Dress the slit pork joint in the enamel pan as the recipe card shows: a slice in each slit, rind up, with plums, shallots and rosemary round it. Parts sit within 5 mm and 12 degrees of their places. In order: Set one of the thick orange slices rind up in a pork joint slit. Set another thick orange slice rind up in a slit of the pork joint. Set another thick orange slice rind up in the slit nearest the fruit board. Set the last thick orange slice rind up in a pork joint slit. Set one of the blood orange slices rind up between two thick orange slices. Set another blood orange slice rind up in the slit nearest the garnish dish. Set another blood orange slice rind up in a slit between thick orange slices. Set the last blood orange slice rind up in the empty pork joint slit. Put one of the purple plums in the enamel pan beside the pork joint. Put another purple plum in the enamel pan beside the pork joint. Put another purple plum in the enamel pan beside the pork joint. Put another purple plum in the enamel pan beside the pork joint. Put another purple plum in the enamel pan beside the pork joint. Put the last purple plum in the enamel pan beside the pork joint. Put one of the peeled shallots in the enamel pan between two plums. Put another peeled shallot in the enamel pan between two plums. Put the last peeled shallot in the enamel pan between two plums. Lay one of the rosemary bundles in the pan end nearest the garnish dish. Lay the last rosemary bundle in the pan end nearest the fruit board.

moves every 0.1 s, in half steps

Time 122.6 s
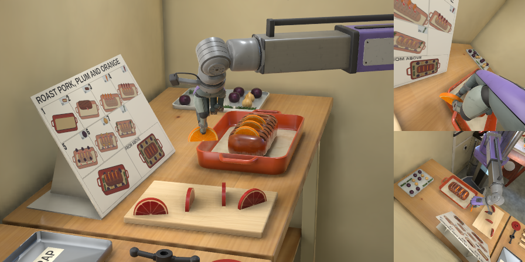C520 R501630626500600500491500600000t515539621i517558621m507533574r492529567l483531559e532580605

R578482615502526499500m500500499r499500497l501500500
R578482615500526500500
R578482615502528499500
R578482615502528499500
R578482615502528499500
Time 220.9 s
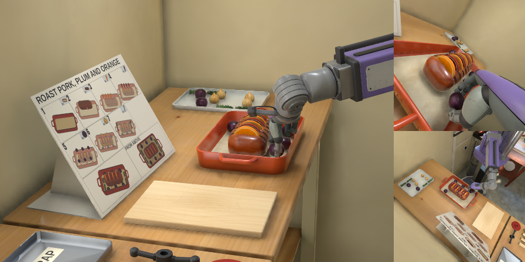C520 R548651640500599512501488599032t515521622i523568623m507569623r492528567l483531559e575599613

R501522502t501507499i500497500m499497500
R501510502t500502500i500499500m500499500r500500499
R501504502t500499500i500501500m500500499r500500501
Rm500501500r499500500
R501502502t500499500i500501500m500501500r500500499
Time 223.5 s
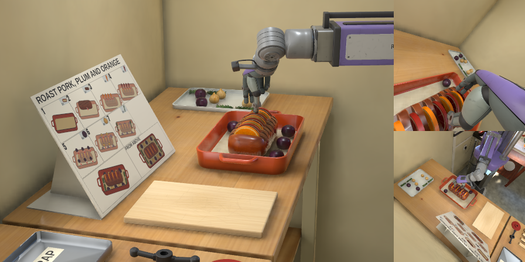C520 R535630672502599511480489597049t515515622i524580623m506579623r492532578l482533570e568583643

R458492632504468498500
R458492632504468498500
R459492634504466498500
R460494633504466498500
R461492635504466498500
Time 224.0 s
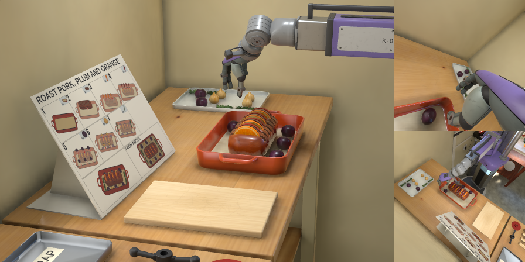C520 R524628705502599512453490588049t515515622i524580623m506579623r492532578l482533570e563581672

R461492635504468498500
R461492635504468498500
R463494634504466498500
R466494634504466500500
R466492634504466500500
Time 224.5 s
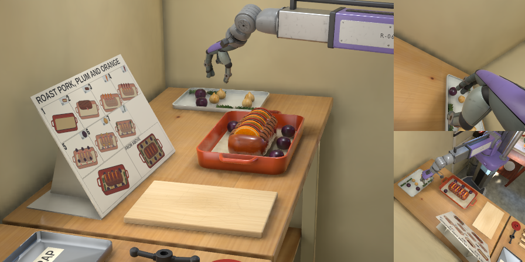C520 R513627741501599515428490569049t515515622i524580623m506579623r492532578l482533570e557580704

R467492636506466499500
R467494636506464499500
R469500635504468500500
R468510633504472500500
R470532621502480499500
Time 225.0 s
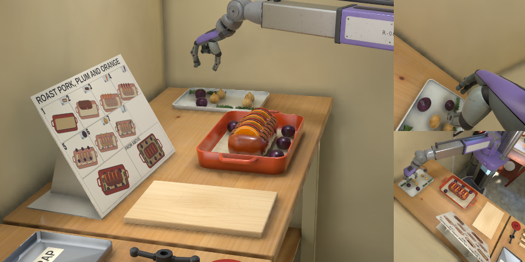C520 R504627774498598518412490546049t515515622i524580623m506579623r492532578l482533570e551580740

R475560597502490499500
R484572568
R495568532
R501552511501500502500
R503536501
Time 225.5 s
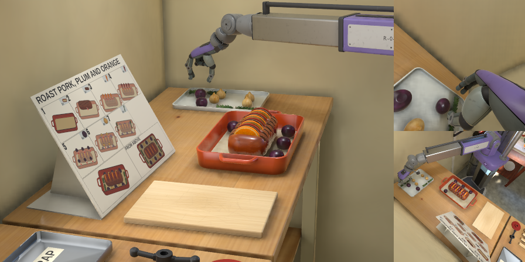C520 R500641788498598518410490542049t515515622i524580623m506579623r492532578l482533570e546593754

R502520499
R502508499
hold
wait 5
R502496499
hold
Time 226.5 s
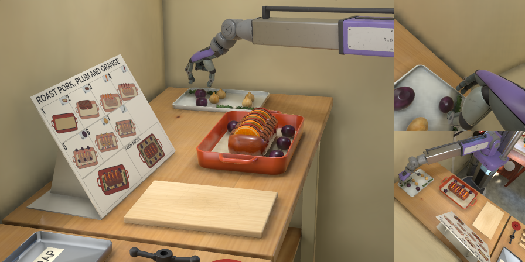C520 R500645788497598518410490541049t515515622i524580623m506579623r492532578l482533570e547596754

hold
hold
R502508499
R502520499501500502500
R502534499
R502542499
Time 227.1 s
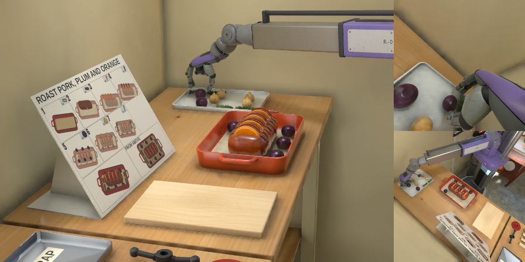C520 R500649788497598519410489541049t515515622i524580623m506579623r492532578l482533570e547599754

R502540499
R502528499
R503514501
hold
hold
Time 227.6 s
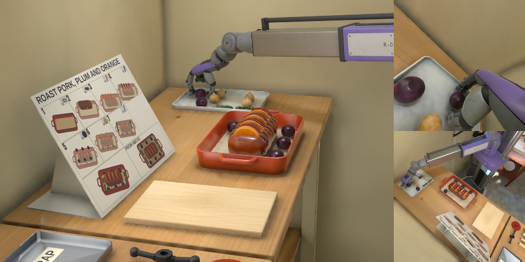C520 R500656788497598519410489541049t515515622i524580623m506579623r492532578l482533570e547605754

Rt500501500i500499500m500498500
Rt500505500i500495500m500495500
Rm500495500
Ri500495500m500495500
R502498499i500495500m500495500
Rt500503500i500494500m500495500
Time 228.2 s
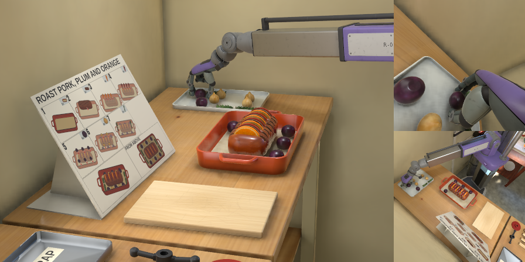C520 R500655788497598519410489541039t515520622i524574623m506573623r492532578l482533570e547605754

Rt500505500i500494500m500495500
Rt500501500i500494500m500499500
Rt500505498i500498499m500498499r500499499
Rt501510497i499497499m500496498r500499496l501499497
Rl501499496
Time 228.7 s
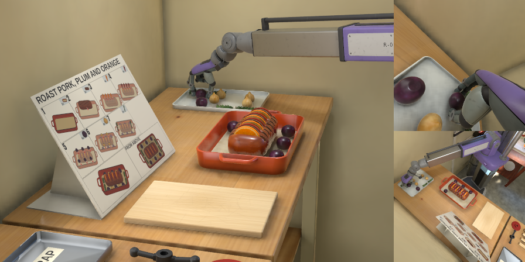C520 R500656788497598519410489541033t515521622i524570623m506570623r492531577l482532569e547605754

Ri499495499m500495499r500499496l502499496
Rr500499496l501499496
Rr500499496l501499496
Rt500508499r500499496l501499496
Rr500499496l501500497
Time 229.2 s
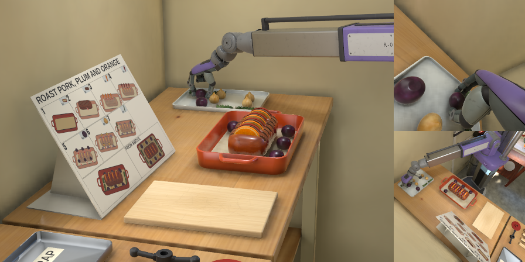C520 R500656788497598519410489541032t515522622i523569623m506569623r492530572l483531563e547605754

R502488499i500496500r500499496l501500498
R502474499
R503450489500498500500r500500496l500501499
R503426471
R505422438500490500500
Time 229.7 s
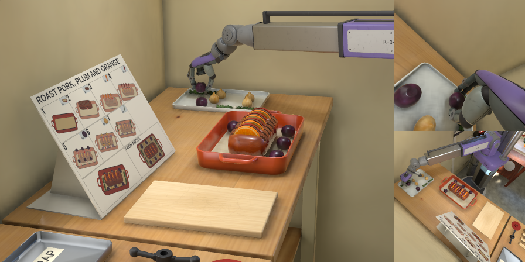C520 R500649787497598519409489541032t515522622i524569623m506569623r492529568l483531559e547598752

R508438402500476500500
R511462373500460500500r500500497
R512480362500450500500
R513494361500444500500
R512498359497442499500
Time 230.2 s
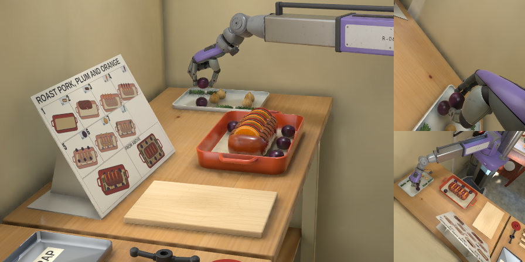C520 R502638756491598517401489509032t515522622i524569623m506569623r492529566l483531559e554590733

R512500359497442499500
R512500359498442501500
R512500359498442501500
R512498359497440499500
R511500360497440499500
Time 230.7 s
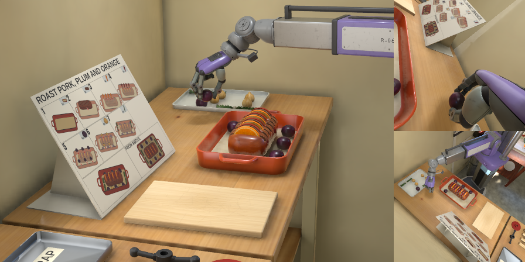C520 R505638721484598511409490460032t515522622i524569623m506569623r492529566l483531559e557590716

R512500357497440499500
R511500360497442499500
R512500362497442499500
R511500360498442501500
R511500360498442501500
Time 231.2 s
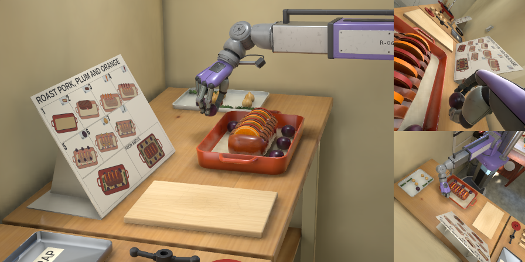C520 R507639686481598502439490421032t515522622i524569623m506569623r492529566l483531559e553590698

R512500362497444499500
R511504369497452499500
R509508386497464499500
R506510410497478499500
R506512440
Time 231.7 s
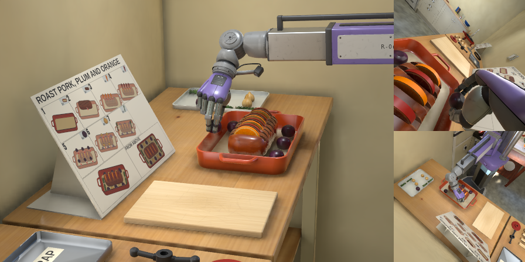C520 R509640657482598495469490405032t515522622i524569623m506569623r492529566l483531559e547591678

R504514466
R504512482
hold
hold
hold
hold
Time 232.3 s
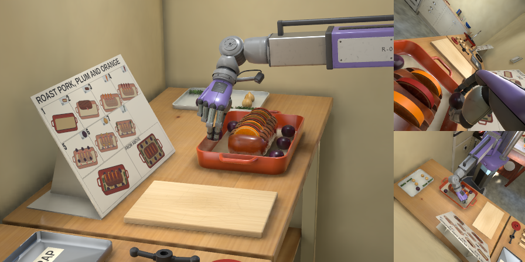C520 R509643650482598494471489405032t515522622i524569623m506569623r492529566l483531559e547594674

Rt502508498
hold
hold
hold
hold
R502498504
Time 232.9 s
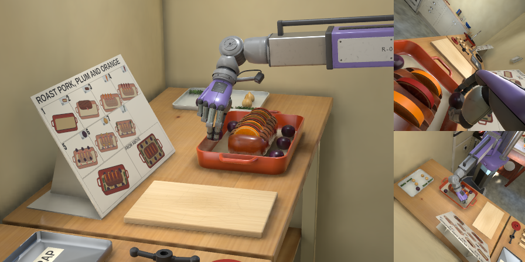C520 R509643650482598494471489405032t516522622i524569623m506569623r492529566l483531559e547594674

Rt499508499
hold
hold
hold
hold
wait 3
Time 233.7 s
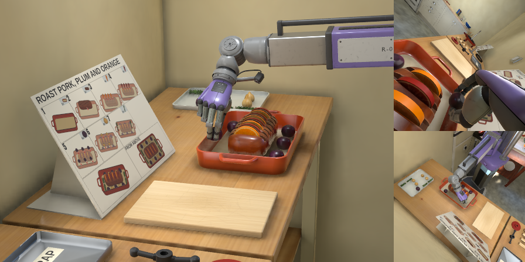C520 R509643650482598494471489405032t515522622i524569623m506569623r492529566l483531559e547594675

R501504502501496502500
R502512504501492502500
R502524504
R501532502
R503538501
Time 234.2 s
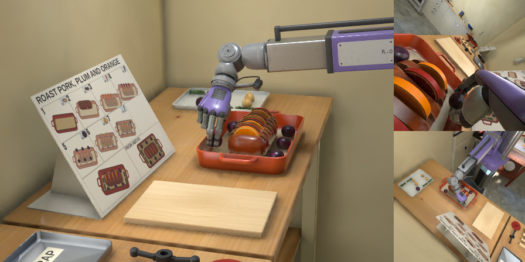C520 R509648651482598494475489404032t515522622i524569623m506569623r492529566l483531559e546598675

R503536501
R503528501
R501520502t501506499i500497499m500497499r500500499
R503510501t500502500i500499500m500499500l501500500
R503504501t500499500i500501500m500501500r499500500l499500500
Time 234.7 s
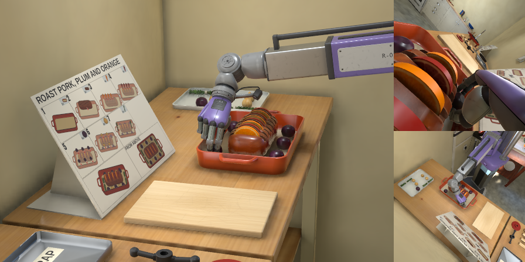C520 R509654651482598494475489404033t515521623i524570623m507570623r492529566l483531558e545603675

R503500501r499500500l500500501
R503500501t500499500i500501500m500501500r500500499l500500501
R503500501i500501500m500501500r501500500l501500500
R503500501t500497500i500503500m500503500
Rt500494500i500508500m500507500r500500503l500500504
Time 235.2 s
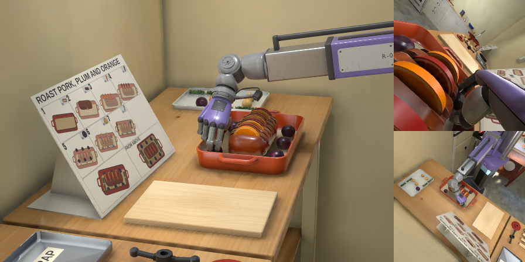C520 R509655651482598494475489404037t515519623i524572623m507572623r493529566l483531558e545604675

R503496501i500508500m500507500r499501505
Rt500498500r499501506l500501509
Rr499502505
Rr499502504l500501504
Rr500501503l500501502
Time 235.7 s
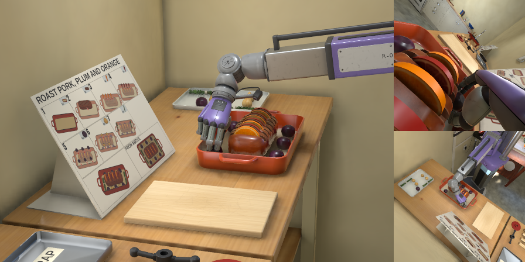C520 R509655651482598494475489404049t515515623i524579623m507579623r492531575l482532567e546604675

Rr500500502l500501502
R501490502r500500502
R503474501l500500502
R502450512r500500501
R499426532500502500500
R498424567500512500500l500500501
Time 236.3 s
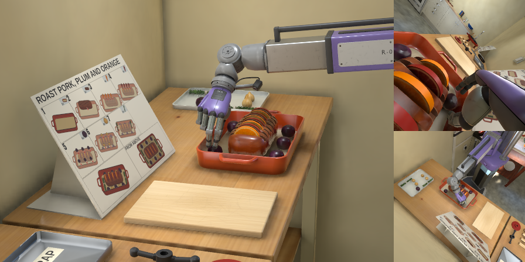C520 R509646653482598494474489404049t515515623i524579623m507579623r492531578l482532569e546596677

R494442603500530500500
R493468631500546500500m500501500
R492488641500556500500
R490498642500562500500
R490502642503564501500
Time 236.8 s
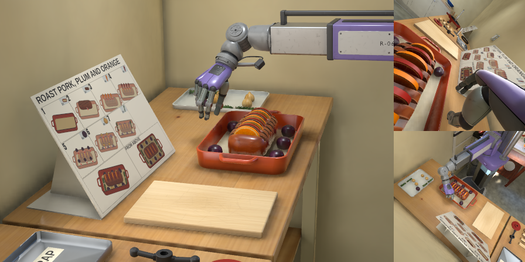C520 R507638680481598499445489417049t515515623i524579623m507580623r492531578l482532570e552590697

R491502643503564501500
R492504645503562501500
R491504643503562501500
R490504642503562501500
R490504642501562502500
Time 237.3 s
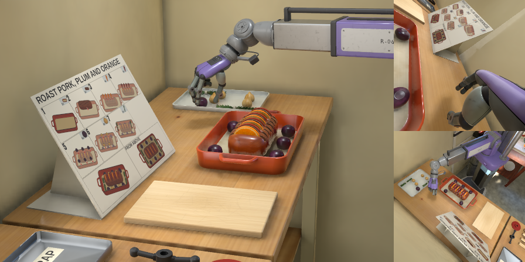C520 R504640720485598510408490462049t515515623i524579623m507580623r492531578l482532570e557591715

R490504642501562502500
R490504642503560501500
R490508637503556501500
R491510618503544501500
R493514592503528501500
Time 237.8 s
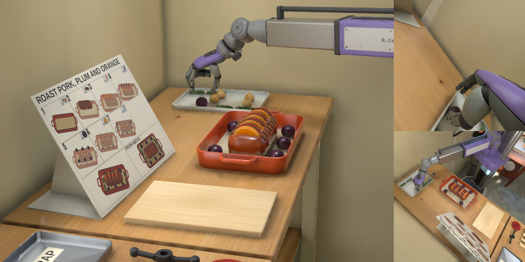C520 R501641754491598516401489509049t515515623i524579623m507580623r492531578l482532570e554593732

R497514561
R499516537502504499500
R501512518
hold
hold
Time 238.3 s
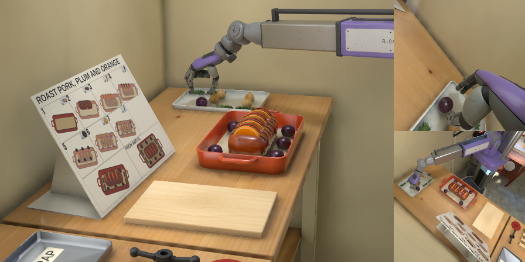C520 R501645764492598517402490514049t515515623i524579623m507580623r492531578l482532570e552596739

hold
hold
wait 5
R503508496501502502500
R504520495
R504534498
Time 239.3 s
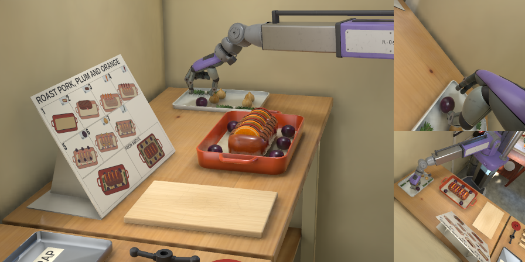C520 R501647763492598517402489515049t515515623i524579623m507580623r492531578l482532570e552597738

R504542498
R502540499
R502528499
R503516501
hold
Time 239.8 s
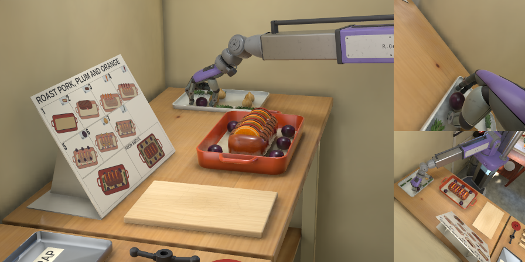C520 R501655763492598517402489515049t515515623i524579623m507580623r492531578l482532570e552605738

hold
R502496499t500502500m500497500
Rt500505500i500497500m500494500
hold
Rm500494500
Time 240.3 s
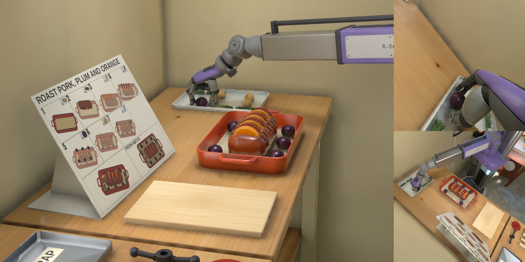C520 R501656763492598517402489515041t515519623i524577623m507574623r492531578l482532570e552605738

Ri500495500m500494500
Rt500504500i500493500m500494500
Rt500501500i500493500m500499500
Rt500500499i500492500
Ri500493500
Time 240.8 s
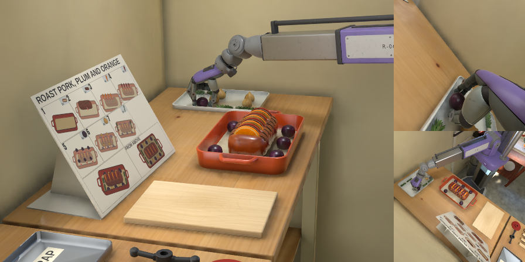C520 R501655763492598517402489515035t515519623i524568624m507571624r492531578l482532570e552605738

Rt500506499i499497500m500496499
Rt501512498i499497499m500494498r500499497l501500498
Rr500499496l502499496
Ri499496499r500499496
Rt501508498m499496499r500499496l501499496
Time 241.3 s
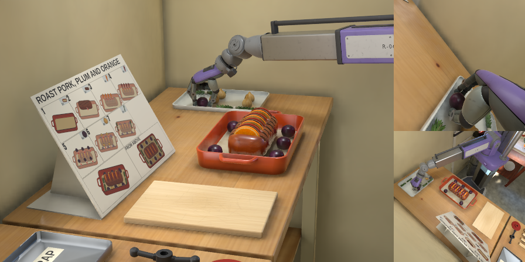C520 R501656763492598517402489515032t515521622i524568623m507569623r492530575l483531566e552605738

Rr500499496l501500497
Rt501507499r500499496
Ri500496499r500499496l501500499
hold
R502488499
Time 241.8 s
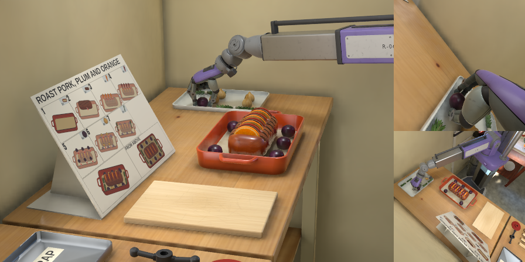C520 R501655763492598517402489515032t515521622i524567623m506569623r492529571l483531563e552605738

R503472496
R506456478500492500500
R513448445500480500500
R519448413500464500500
R522460393500450500500t500508499
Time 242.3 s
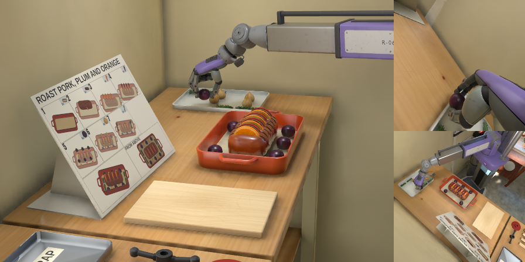C520 R502646753490598517401489502032t515521622i524567623m506569623r492529570l483531562e555597732

R524472385498440501500t500509498m500496499r500500497l500500499
R524478380498438501500t500510498i499496500m500495499
R524482380497436499500r500500497l501500498
R524484380499436498500r500500497
R525486382497436499500i500495499r500500497l501500499
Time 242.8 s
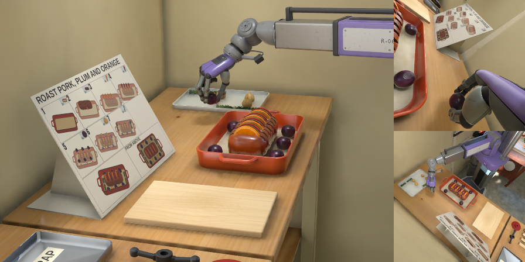C520 R508640724483598510413490452032t515521622i523568623m506569623r492529568l483531560e559592721

R524486380497436499500
R524484380497436499500
R521484379497436499500
R522488381497438499500
R523496383497440499500
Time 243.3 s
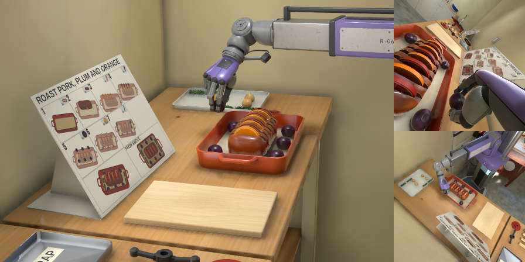C520 R513637693481598499450489414031t514521622i524567623m506569623r492529567l483531559e555589707

R520504394499452498500
R516516416499472498500
R512522443498488501500
R509522470498496501500
R505516488t501507499i499497500m500496499
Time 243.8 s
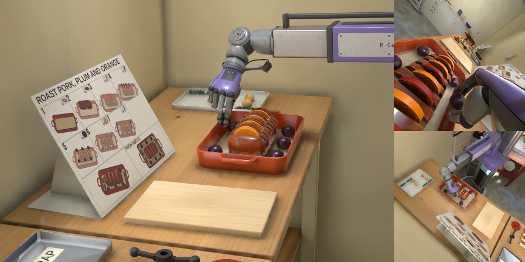C520 R516641674481598495471489405031t514521622i524567623m506569623r492529567l483531559e553592694

Rr499501499l500500502
Ri499496499r499501500
Rl500500503
hold
hold
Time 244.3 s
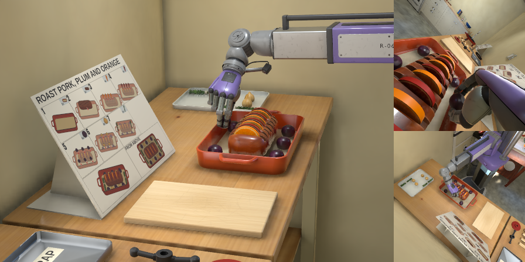C520 R516642674482598494471489405032t515521622i524567623m506569623r492530568l482531561e553593694

hold
hold
R501506502i500497500r500499500
R500514504
R500526504
R501534502
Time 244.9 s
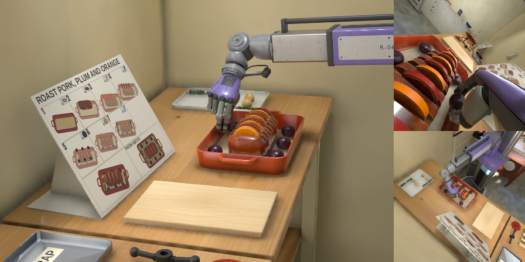C520 R516645674482598494471489405032t515521622i524568623m506569623r492529569l482530562e553596695

R503538501
R503536501
R503530501
R502520499t500506499i499497499m500497499r500500499
R502510499t500502500i500499500m500499500r500500499
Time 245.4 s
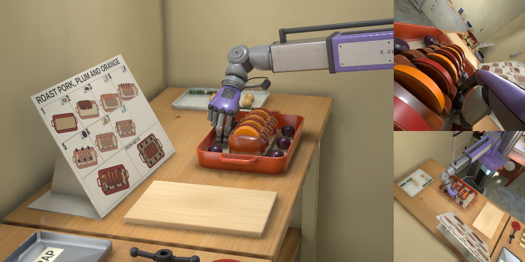C520 R516654674482598494471489405032t515521622i524568623m506569623r492529569l482530562e552603695

R503504501t500499500i500501500m500501500r499500500l499500500
R503502501r499500500l499500500
Rt500499500i500501500m500501500r501500500l501500500
R503500501t500499500i500501500m500501500r501500500l501500500
R503500501t500497500i500503500m500503500
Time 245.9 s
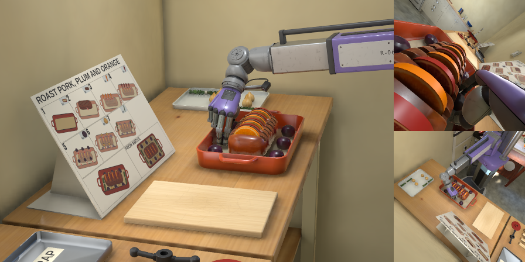C520 R516655674482598494471489405036t514518623i524569623m506571624r492529569l482530561e552604695

Rt500495500i500508500m500507500r499500503l500501502
Rt500493499i500512499m500510499l501500504
R503496501t501496499i500509499m500507499r500500504l501500505
Rt500499500i500504500r500501503l500500505
Rt500502500r500501503
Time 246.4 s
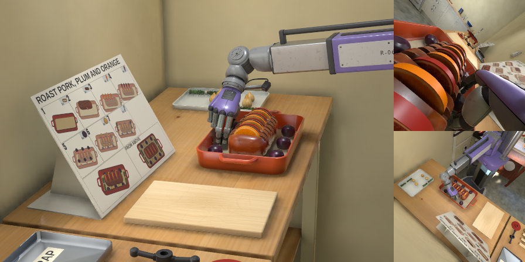C520 R516655674482598494471489405053t515513622i524581623m506580623r492529574l482530566e552604695

Rr500501502
Rr500501502l500501502
R502492499r499501502
R502478499l500501502
R503454501
R503428501l500501502
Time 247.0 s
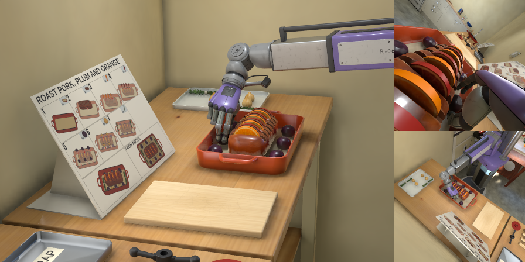C520 R516651674482598494471489405051t515515622i524581623m506580623r491531578l482531570e553600694

R503410501
R503402501
R501412502
R501436502
R501460502
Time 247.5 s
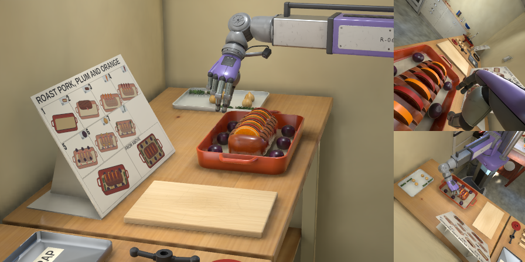C520 R516631674481598495471489405051t515515622i524581623m506580623r491531578l481532570e553583694

R503482501
hold
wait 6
Rt500499500i499501500m500499500
Rt500494501i498507499m499490497
Rt500486501i495515498m498476489
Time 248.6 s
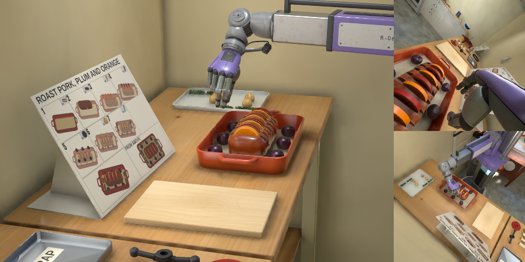C520 R516628674482598494471489405052t515513622i523583623m506578622r491531578l481532570e553581694

Rt500480500i493519496m499465476
Rt500482499i494516496m501468470
hold
Rm501492488
Rt500498500m500497494
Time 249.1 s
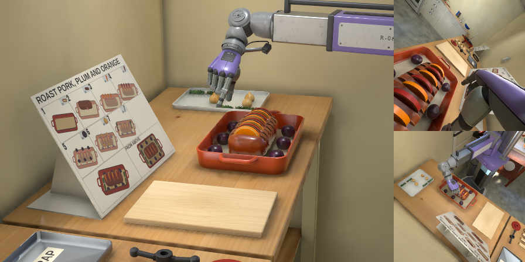C520 R516628674482598494471489405064t515491622i516603619m506538590r491531578l481532570e553581694

hold
R505500509t501504500i500497501
R508502523t501508500i500494502
R515506549500506500500t500510500i499491503
R521510577501514497500t500511500i499490503
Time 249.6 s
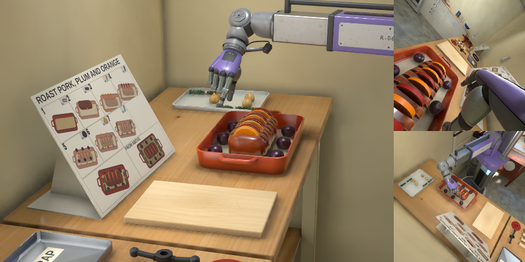C520 R517629679481598495470489405054t515498622i516598620m506536587r491531578l481532570e554582698

R528514603503524496500t500511500i500490502
R532518622504532495500t500511500i500489502
R534518630504536495500t500509500i500489501
R535518631504536495500t500507500i500490501
R536520633504536495500t500505500
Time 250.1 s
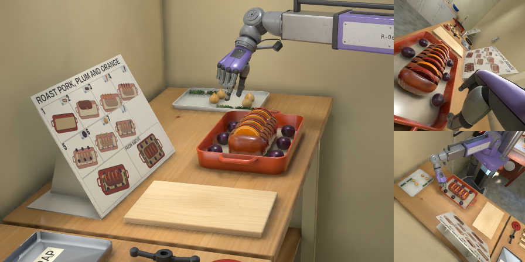C520 R524633705484599500449492414033t515512622i515583623m506536587r491531578l481532570e564585718

R534520634503536494500t500504500i500495500
R533518632503538494500t500505500i499500500
R533518632505538493500t500500499
R533520628503536494500t500501500i499500500
R533524623503532494500t500501500i500501500
